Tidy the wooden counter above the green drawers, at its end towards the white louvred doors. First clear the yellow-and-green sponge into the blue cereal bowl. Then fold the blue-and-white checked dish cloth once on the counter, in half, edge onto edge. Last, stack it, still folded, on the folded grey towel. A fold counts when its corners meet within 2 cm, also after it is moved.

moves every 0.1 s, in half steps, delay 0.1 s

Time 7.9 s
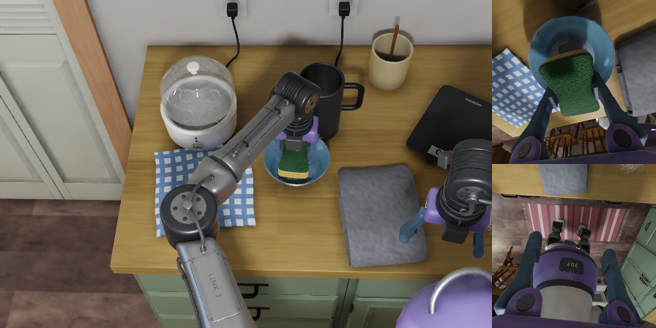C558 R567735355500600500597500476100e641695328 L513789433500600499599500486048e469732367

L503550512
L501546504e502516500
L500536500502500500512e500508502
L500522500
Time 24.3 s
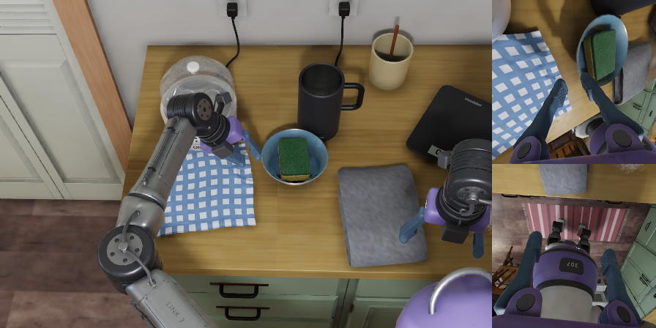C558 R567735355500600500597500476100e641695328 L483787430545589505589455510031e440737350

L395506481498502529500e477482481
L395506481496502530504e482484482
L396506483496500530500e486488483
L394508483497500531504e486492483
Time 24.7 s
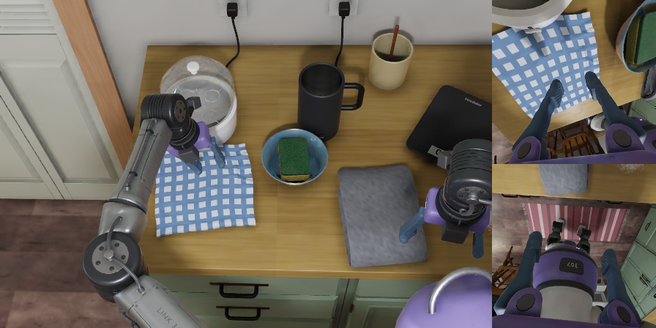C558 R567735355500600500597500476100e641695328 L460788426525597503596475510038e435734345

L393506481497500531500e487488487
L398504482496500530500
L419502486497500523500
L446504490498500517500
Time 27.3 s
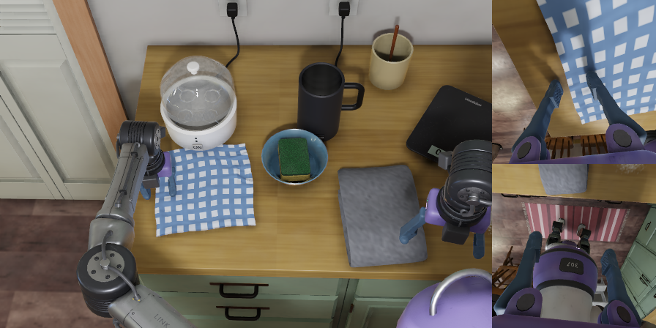C558 R567735355500600500597500476100e641695328 L436806421501600500599499510042e433738342

L504508499498500502484
L504508501
L504506499500500502490
L506506501500500500490
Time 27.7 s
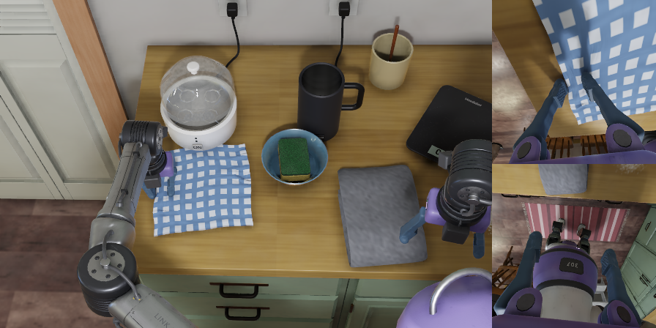C558 R567735355500600500597500476100e641695328 L437806422500600500600500510021e433738342

L506506499498500500492
L508506500
L506506501
L508506500
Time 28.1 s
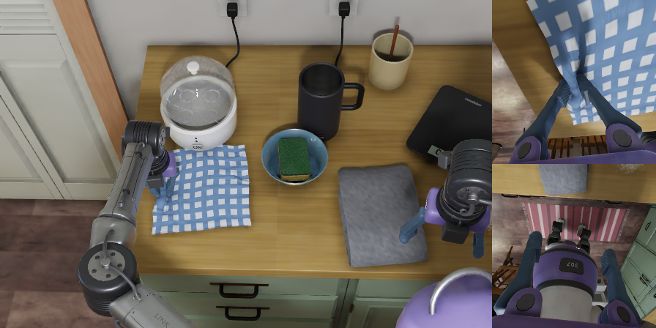C558 R567735355500600500597500476100e641695328 L438806422500600500600500510008e433738343

L510506500
L508506500
L506506501
hold
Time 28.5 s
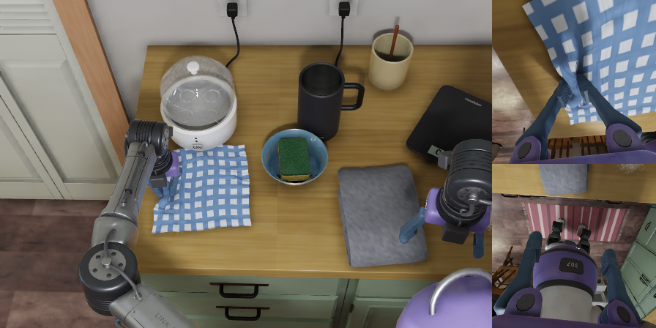C558 R567735355500600500597500476100e641695328 L440806422500600500600500510008e433738343

L504504501
L510496500
L516486500
L517478502
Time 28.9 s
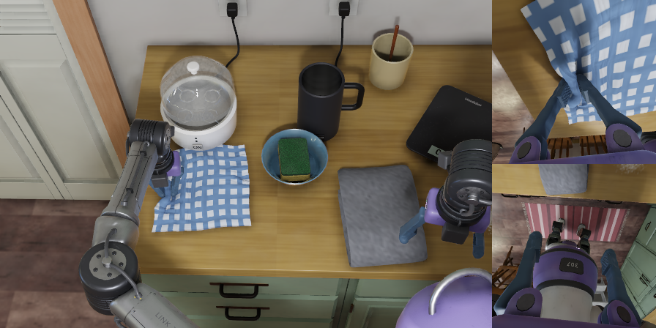C558 R567735355500600500597500476100e641695328 L441806422500600500600500510008e433737343

L515478503
L508488500
L504496499
hold
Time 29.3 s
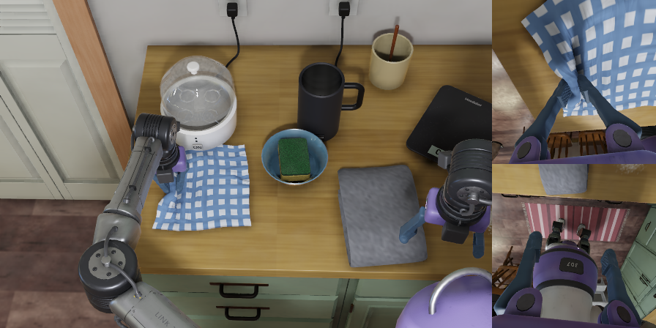C558 R567735355500600500597500476100e641695328 L444802422500600500600500510008e434737343

hold
L515498503
L532494505500502500500e506488509
L549490509500504500500e513488511
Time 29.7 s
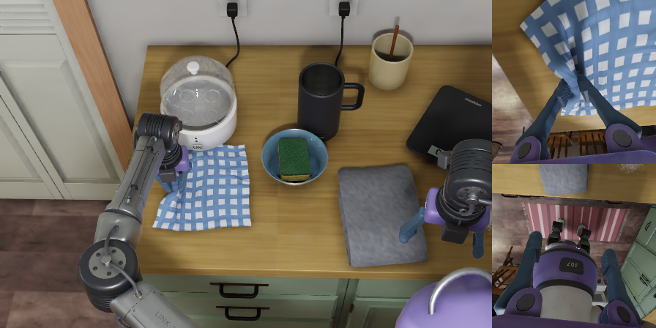C558 R567735355500600500597500476100e641696328 L447802423500600500600500509008e434736344

L562488511500504500500
L570492511500504500500
L568496511
L568500511
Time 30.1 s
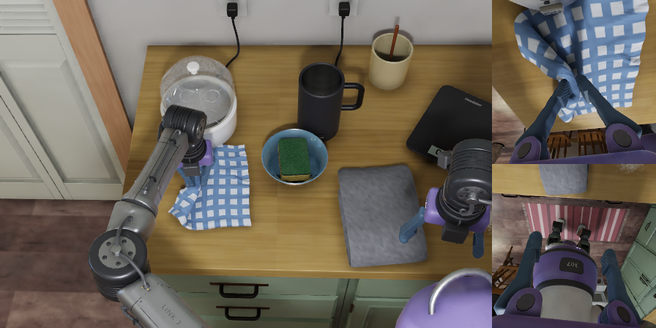C558 R567735355500600500597500476100e641696328 L462800425500600500600500507008e439735349

L566502510
L559504507
L550508505500500500505
L538508506
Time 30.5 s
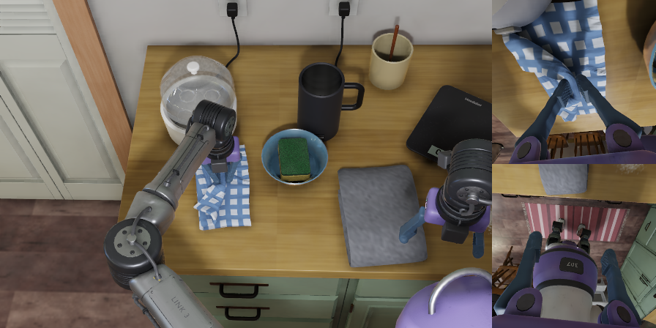C558 R567735355500600500597500476100e641696328 L475801427500600500600500507008e444736353

L530508506500500500527
L523504503
L519500502
L513484501
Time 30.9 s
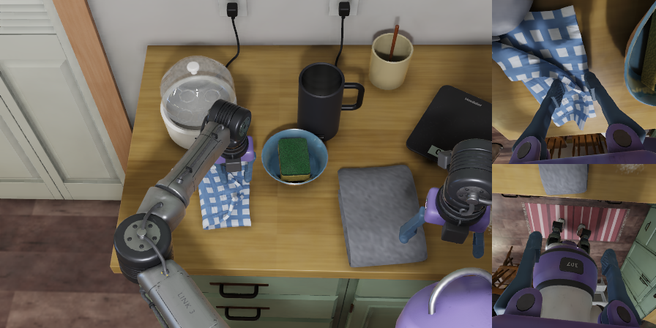C558 R567735355500600500597500476100e641696328 L480802428500600500600500507036e447736356

L508470500500504500500e500482502
L503466495500512500500
L499472488500522500505
L495482485500530500500
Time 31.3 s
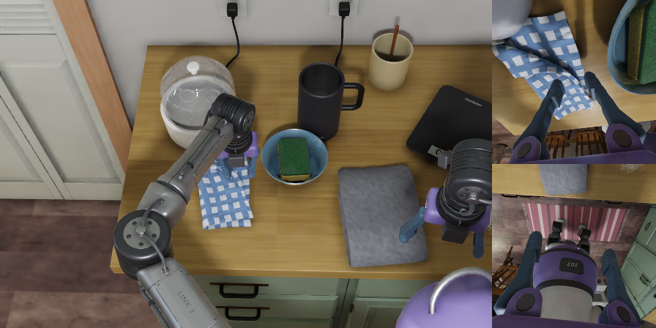C558 R567735355500600500597500476100e641695328 L481795426500600500600500498036e446733355

L492488483500536500500
L492492483500536500500
L494492483500536500505
L494492481500536500500
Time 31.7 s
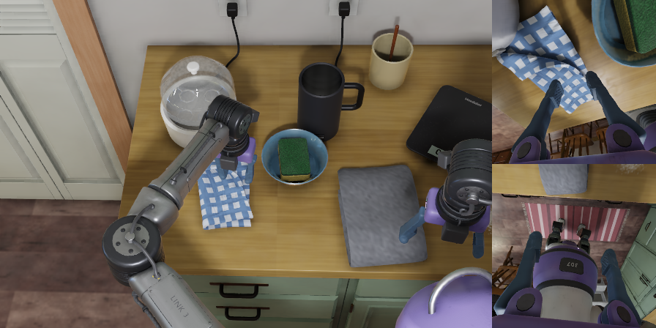C558 R567735355500600500597500476100e641695328 L480793423500600500596500471046e442733352

L494492481500536500500
L494492483498536500500
L494492483498536500504
L494492483500536500500e487492487
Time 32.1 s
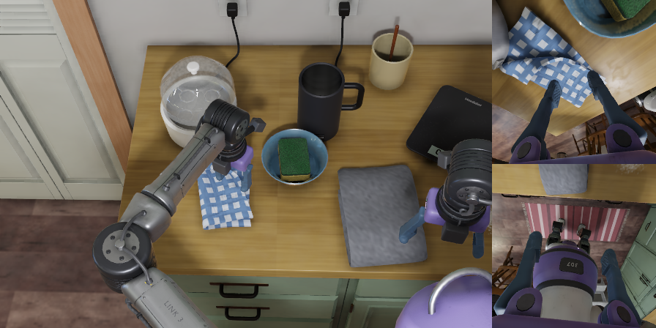C558 R567735355500600500597500476100e641695328 L478791419500600500584500446050e439733349

L494492483500536500500
L494492481500536500500
L494494481500536500504
L494492483500536500500
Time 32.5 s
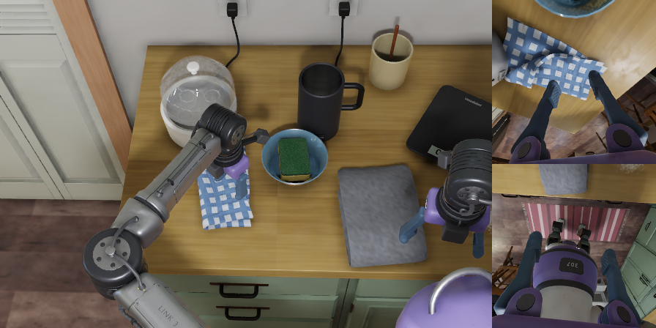C558 R567735355500600500597500476100e641695328 L477789415500600501566501424054e436732346

L494492483498536500500
L494492483498536500500
L494492483500536500504
L494492481500536500500
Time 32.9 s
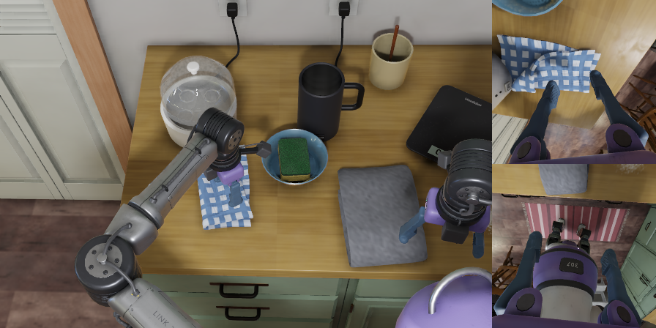C558 R567735355500600500597500476100e641695328 L476788411500600500542500409058e433732343

L494492481500536500500
L494492483500536500500
L494492483500536500500
L495494487500528500500
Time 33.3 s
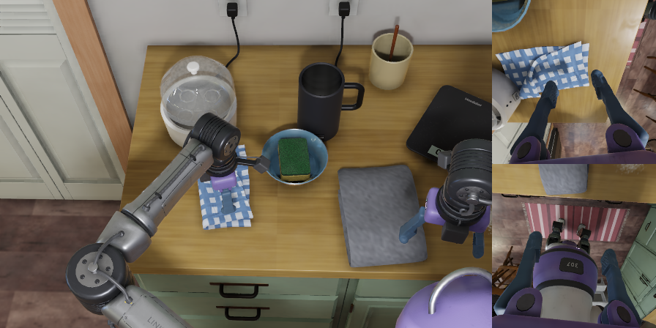C558 R567735355500600500597500476100e641695328 L474786407500600501515501401058e430732340

L496496491498520500503
hold
hold
L500500500500500500500
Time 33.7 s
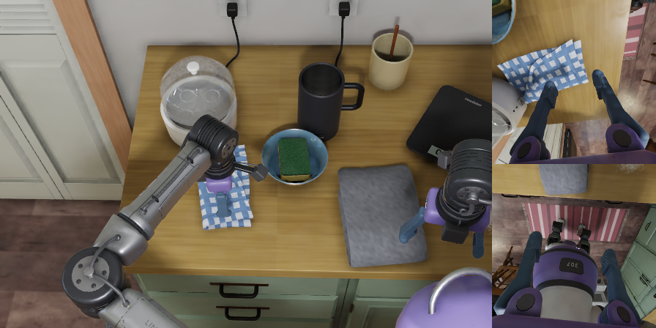C558 R567735355500600500597500476100e641695328 L474785406500600500506500400061e430732339

hold
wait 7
L499520496500498500500e500496498
L501542494500496500500
L501562494500494498500
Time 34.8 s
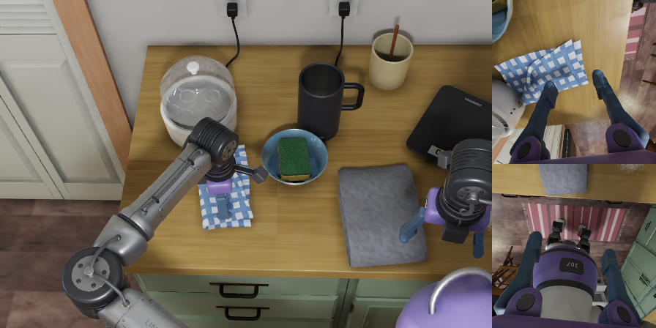C558 R567735355500600500597500476100e641695328 L474790405500600500508500400061e430732339

L501576494500492498500
L501568494
L501550496502498500494
L500532500
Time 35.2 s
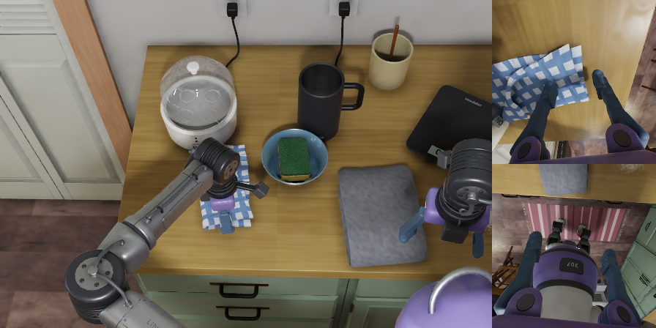C558 R567735355500600500597500476100e641695328 L474804404500600500512500401060e429736338

L500520502500498500484
L499512504
L499510506498500500488
L498510509
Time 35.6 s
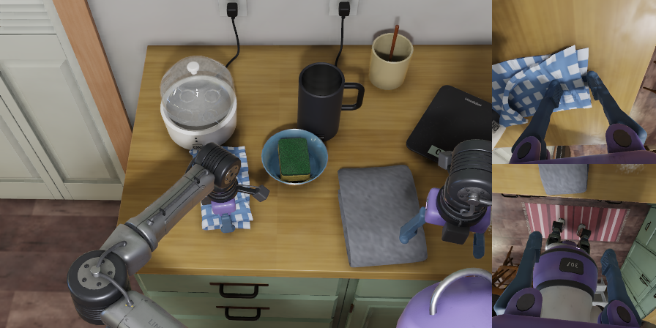C558 R567735355500600500597500476100e641695328 L474805405500600501513501401033e430736339

L498510509498500500490
L498510511498500500500
L498508509496500501490
L496510511498500500490
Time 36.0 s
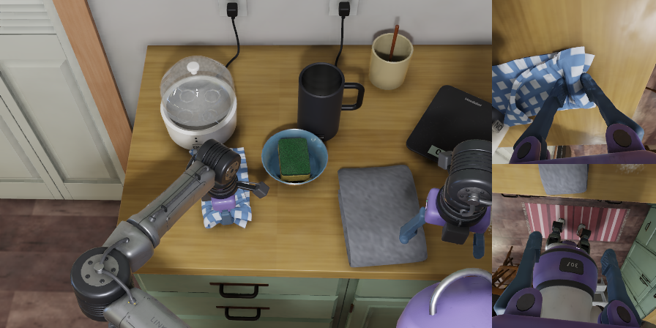C558 R567735355500600500597500476100e641695328 L474806408500600501513501401013e431736341

L498510511498500498493
L498510511498500500494
L498510509
L498510509
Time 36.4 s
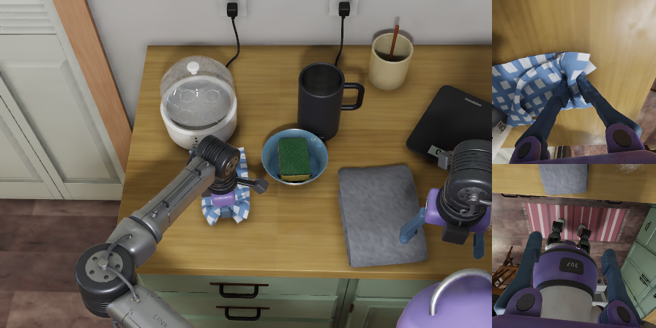C558 R567735355500600500597500476100e641695328 L474806410500600500513500401006e433737342

L497510507
L497508503
L498504500
L498492492
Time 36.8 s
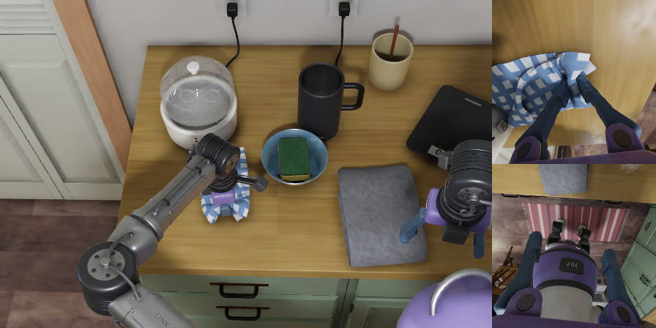C558 R567735355500600500597500476100e641695328 L474806410500600500512500401006e433737343

L499480486
L500474484
L501476487
L503486493
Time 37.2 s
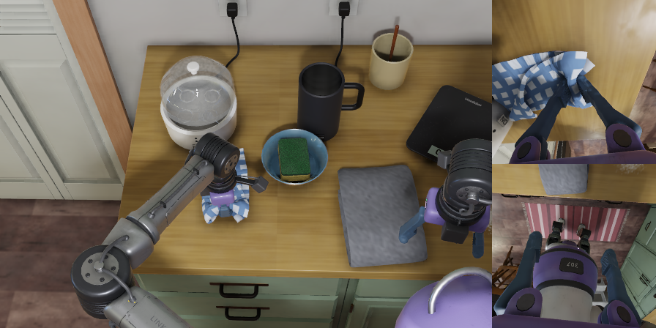C558 R567735355500600500597500476100e641695328 L474801407500600500513500401006e431736340

hold
hold
hold
L506498492500492500500
L513498485500484500500
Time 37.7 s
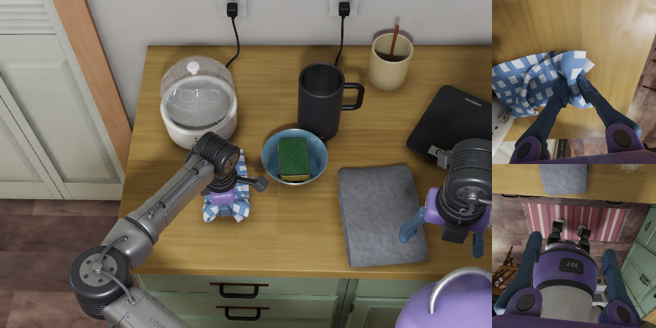C558 R567735355500600500597500476100e641695328 L474801407500600500513500401007e431735340

L521496477500474500500e495492497
L528496471500466498500
L530494471500462498500
L529496473500462500500
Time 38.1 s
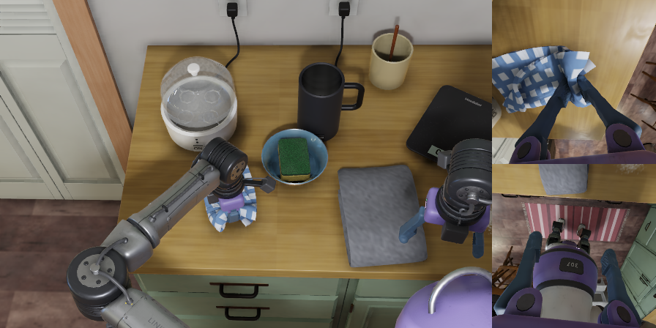C558 R567735355500600500597500476100e641695328 L479800402500600500534500406006e430734339

L530498479500464500500
L531500483500462500500
L531498485498462500500
L529498485498462498500
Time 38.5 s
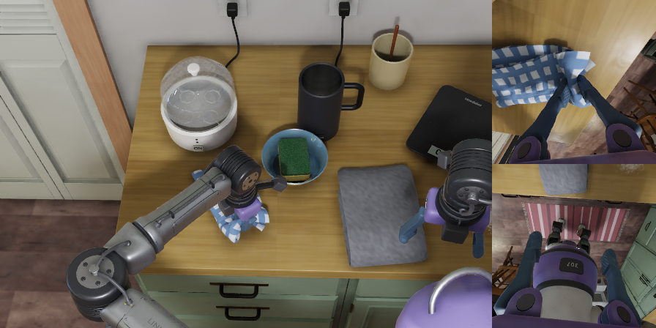C558 R567735355500600500597500476100e641695328 L486799397500600500559500419006e431735340

L528500486500462498500
L530500487500464500490
L535500490500464500500
L538500494500462500500e517494521
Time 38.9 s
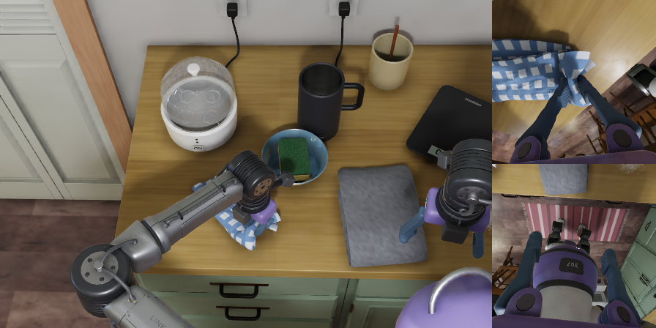C558 R567735355500600500597500476100e641695328 L492799394500600500579500439005e433735342

L543500499500462500500
L549500501500462500500
L552502503500462500500
L550502505500462500500
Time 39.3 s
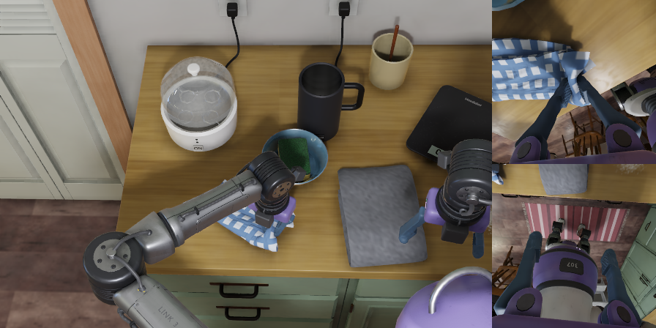C558 R567735355500600500597500476100e641695328 L502799394500600500593500463004e438735349

L550502503500462500500
L546502502502464500500
L527510502502474500500
L509518502500486500517
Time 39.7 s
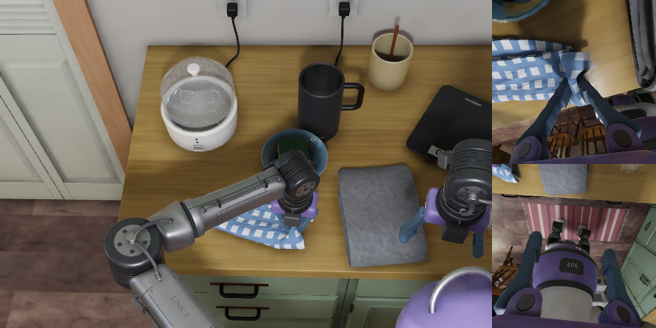C558 R567735355500600500597500476100e641695328 L512800395500600500599500489004e444736354

L498516500
L496508501500498498538
L500500500
L504490499500500500500e503488503
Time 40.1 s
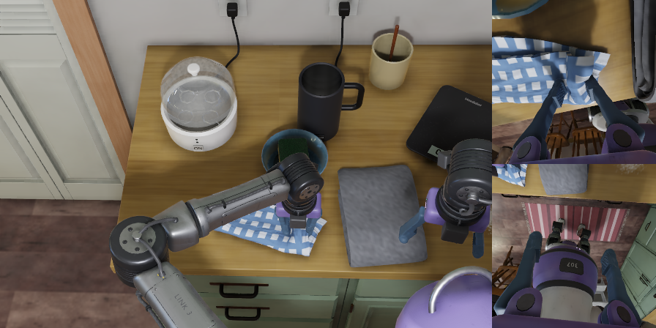C558 R567735355500600500597500476100e641695328 L512803395500600500600500493042e444737354

L504482499
L504472501
L502454500
L494442499500504500500
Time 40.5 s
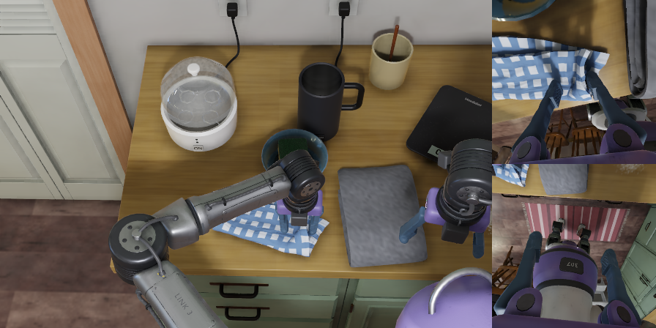C558 R567735355500600500597500476100e641696328 L513798395500600500600500493042e445733354

L474448502500514500500
L454466504500524500500
L440480505500530500500
L433488505500534500500
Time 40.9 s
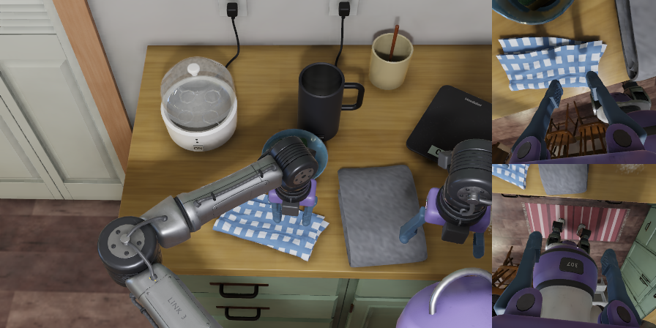C558 R567735355500600500597500476100e641696328 L506788395500600500598500480042e439731349

L430490506500538500500
L430490506500538502500
L431490505500536502500
L433490505500536500500e474496467
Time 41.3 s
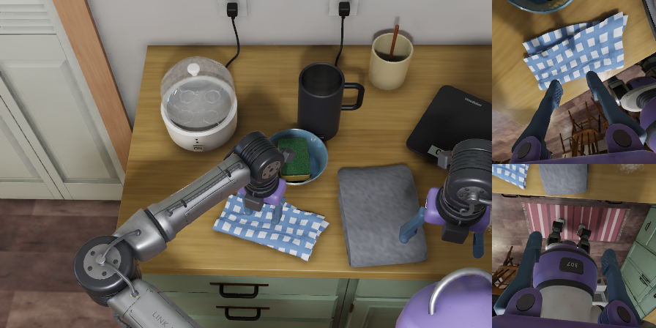C558 R567735355500600500597500476100e641696328 L491786396500600500589500454042e431732341

L446492504498530500500e479492472
L462494504500520502500
L480498502500510502500
hold
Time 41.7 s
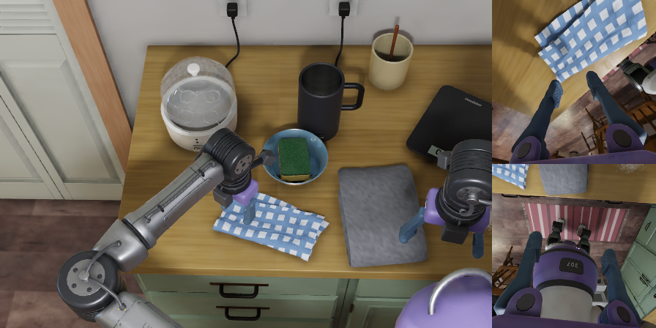C558 R567735355500600500597500476100e641696328 L480784397500600500578500438042e428731336

hold
L500500500500500500500
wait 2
L503504503500508500500
L504508507500516500500
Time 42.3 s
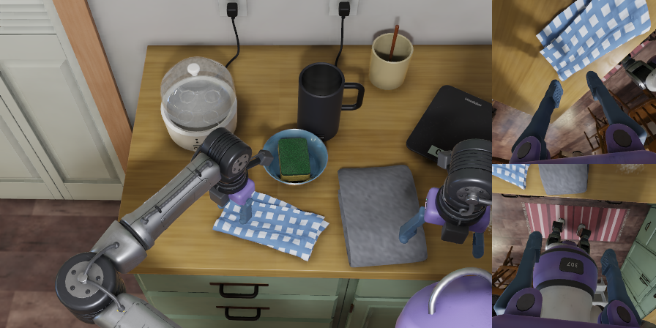C558 R567735355500600500597500476100e641695328 L480784398500600500576500435042e428731337

L505512511500526500500
L507514513500532500500
L507514515500534500500
L508514517500536500500
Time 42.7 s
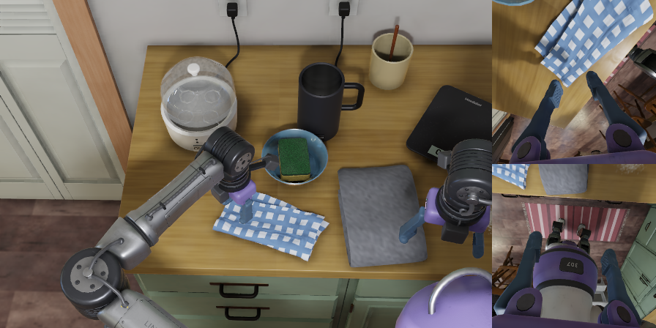C558 R567735355500600500597500476100e641695328 L482787400500600500560500420042e430732339

L508516517500536500500
L507516515500536500503
L507516513500536500500
L507514515502534500500
